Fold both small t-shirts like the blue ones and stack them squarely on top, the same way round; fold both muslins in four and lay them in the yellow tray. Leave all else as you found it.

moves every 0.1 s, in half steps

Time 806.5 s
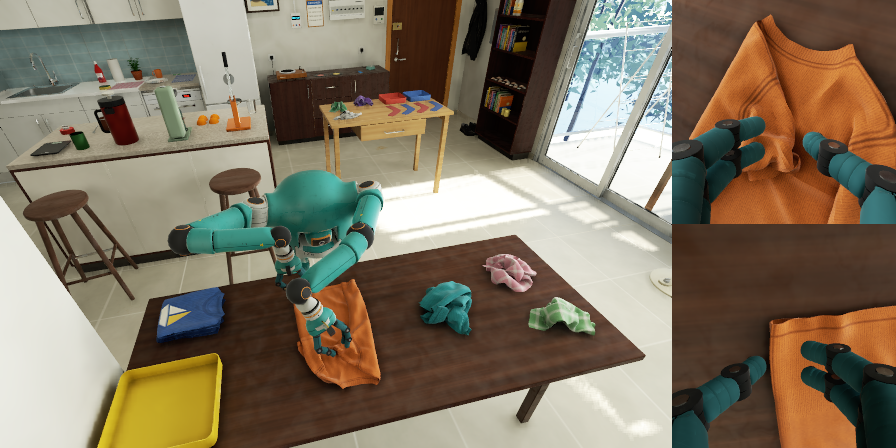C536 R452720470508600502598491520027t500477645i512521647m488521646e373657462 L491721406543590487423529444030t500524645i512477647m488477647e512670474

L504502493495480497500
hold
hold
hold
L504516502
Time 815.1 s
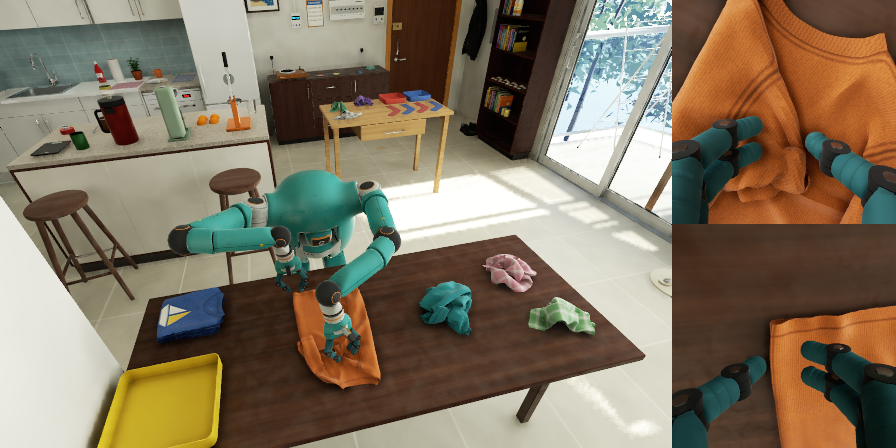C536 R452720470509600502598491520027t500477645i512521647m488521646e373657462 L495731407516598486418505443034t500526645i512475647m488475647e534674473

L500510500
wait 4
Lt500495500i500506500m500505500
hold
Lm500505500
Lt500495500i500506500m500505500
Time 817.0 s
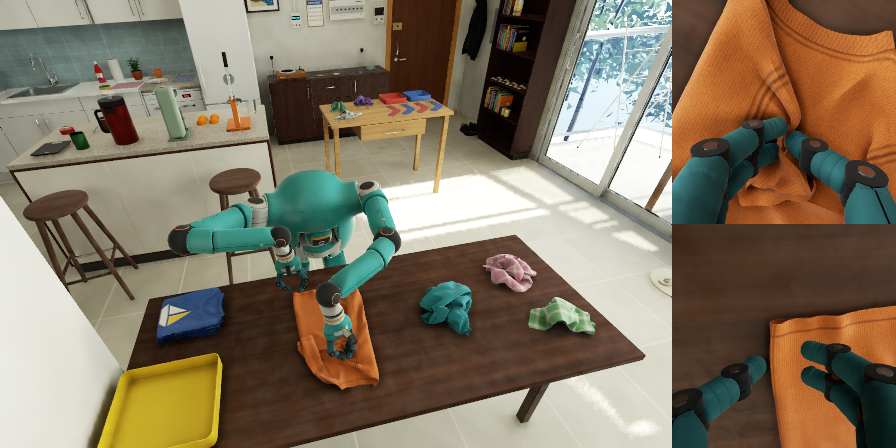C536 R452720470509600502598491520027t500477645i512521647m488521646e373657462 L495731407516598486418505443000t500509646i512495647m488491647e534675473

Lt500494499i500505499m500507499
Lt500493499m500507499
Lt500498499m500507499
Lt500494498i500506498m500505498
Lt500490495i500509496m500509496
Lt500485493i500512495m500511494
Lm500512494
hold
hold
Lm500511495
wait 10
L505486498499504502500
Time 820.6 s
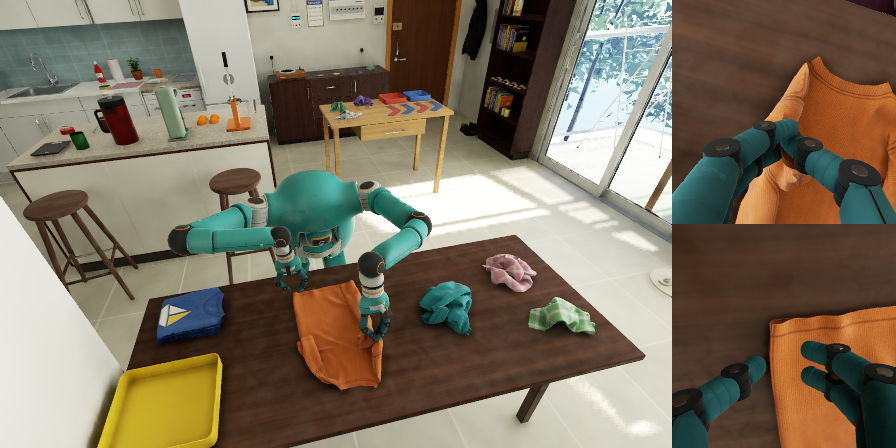C536 R452720470509600502598491520027t500477645i512521647m488521646e373657462 L520709408505597476408495461000t500506646i512503645m488493648e561666481

L545496504501506498500
L543496505
L528498504500502500500
L509500500500502500500
L500500500
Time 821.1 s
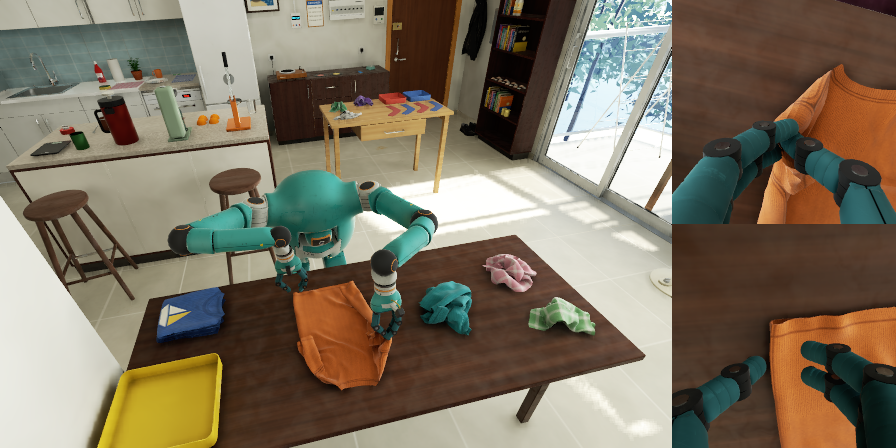C536 R452720470509600502598491520027t500477645i512521647m488521646e373657462 L527709408505597476407496463000t500506646i512503645m488493648e566666484

hold
hold
hold
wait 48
L485506499500498496500
L468512496499496493500
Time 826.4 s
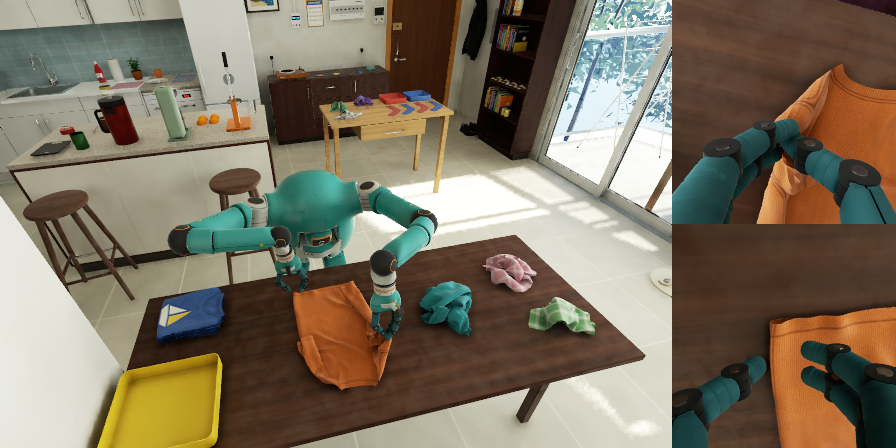C536 R452720470508600502598491520027t500477645i512521647m488521646e373657462 L526709408506597476407497463000t500506646i512503645m488493648e565666483

L459514496500494491500
L461512497500494491500
L462514498500494491500
L462514498499496493500
L467518498499496493500
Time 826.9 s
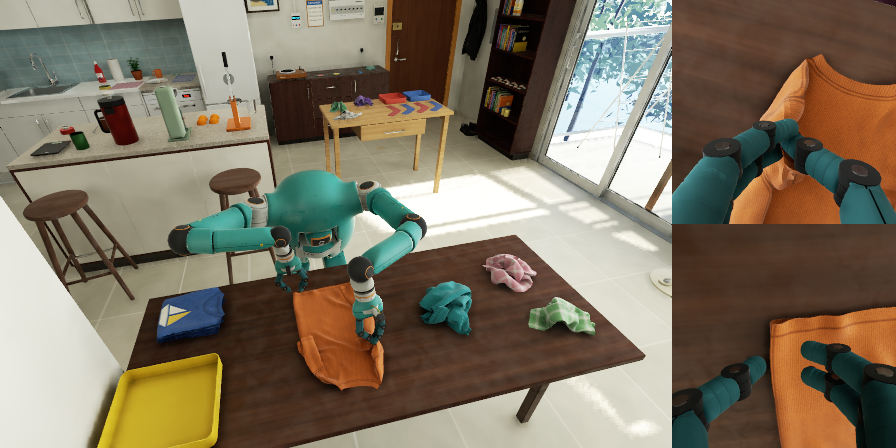C536 R452720470508600502598491520027t500477645i512521647m488521646e373657462 L516713407515596477409504458000t500506646i512503645m488493648e555666478

L471524498500496491500
L473526499500498488500
L471526498499498490500
L471526498500498491500
L474526497500498491500
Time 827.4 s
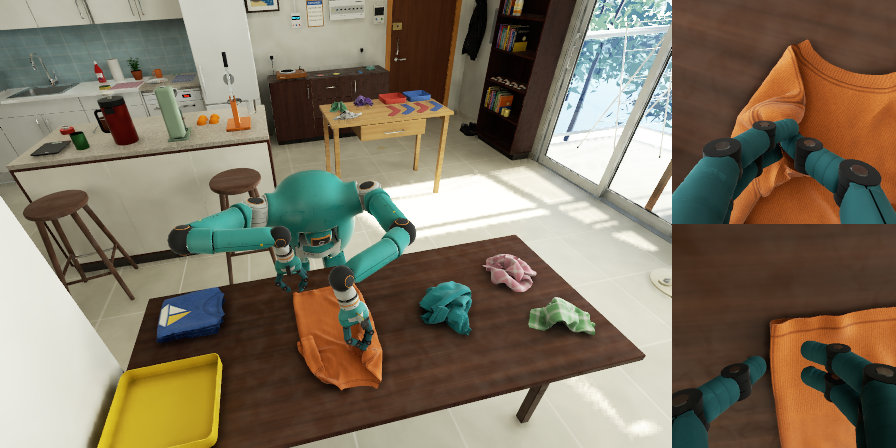C536 R452720470508600502598491520027t500477645i512521647m488521646e373657462 L509720407524595478411512456000t500506646i512503645m488493648e546669475

L479528500499498493500
L484530500501498494500
L488530500501498494500
L489528499501498494500
L494518499
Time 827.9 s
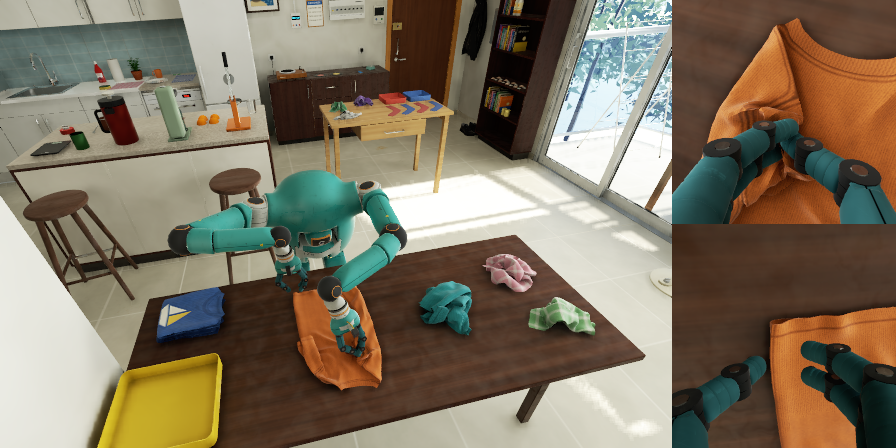C536 R452720470509600502598491520027t500477645i512521647m488521646e373657462 L504728407530593479413518454000t500506646i512503645m488493648e539672473

hold
hold
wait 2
Lt500493496i500500499m500507496
L500498500t500504499i500488501m500497498
Lt500514500i500482502m500488499
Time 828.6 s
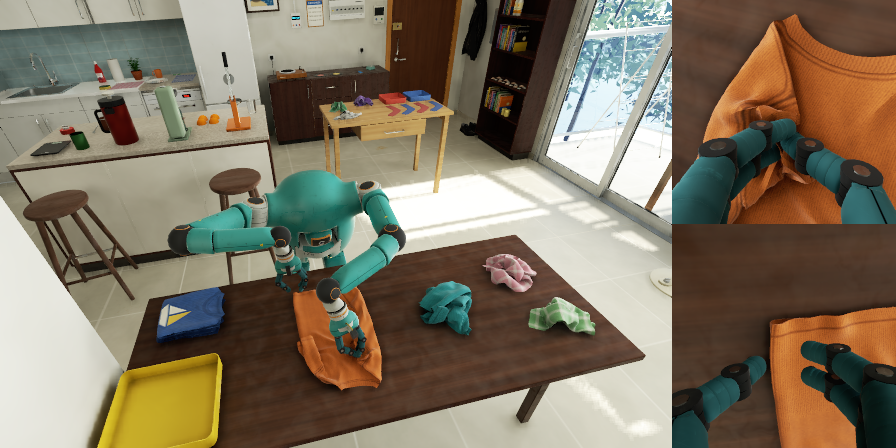C536 R452720470509600502598491520027t500477645i512521647m488521646e373657462 L504728407531593479413518454000t500507645i512499645m488491647e538672473

L500496500t500517500i500478501m500486499
L499494502t500515500
L496480503t500506500m500494500
L494468503
L494460503
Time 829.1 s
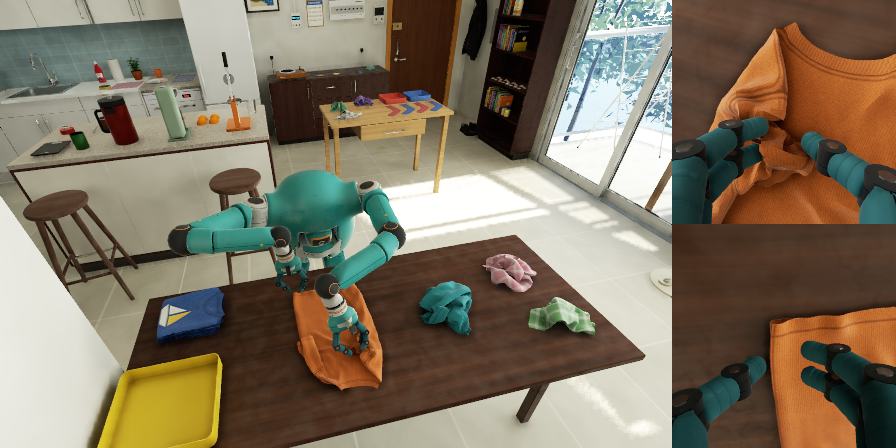C536 R452720470509600502598491520027t500477645i512521647m488521646e373657462 L503723407531593479413518454026t500523645i512479646m488479646e538670473

L495462504
L498476504
hold
L500500500
hold
L497500501503502499500t500502500i500498500m500498500
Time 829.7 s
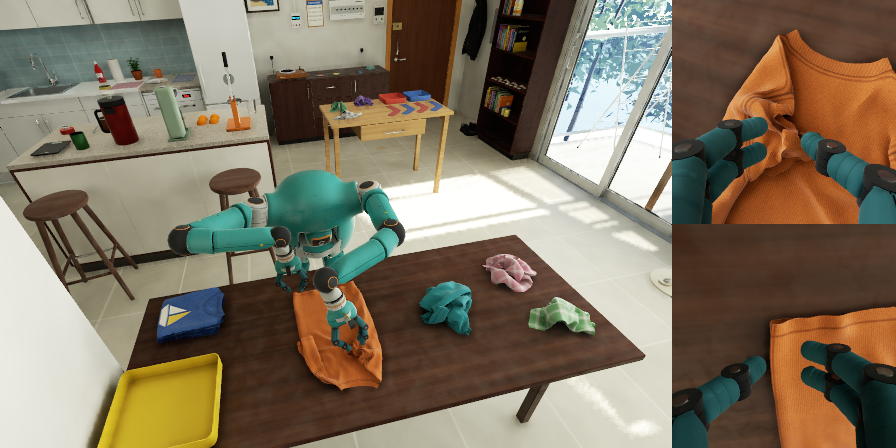C536 R452720470509600502598491520027t500477645i512521647m488521646e373657462 L503719408531593479413518454026t500522645i512479646m488479646e538667474

L480494507505512503500
L463488514508524507500
L454484518510530508500
L453486520510530508500
L454486518510528508500
